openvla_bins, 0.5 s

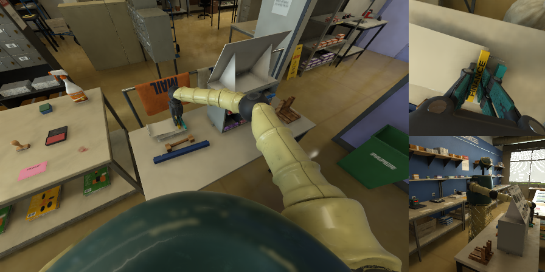R -196 -101 1000, -10 66 75, 90 -26 35, 13. Base. Head 8 51. Camera 767, 0 -62 -78

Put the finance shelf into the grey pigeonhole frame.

136 110 96 128 132 133 0 128 128 128 128 128
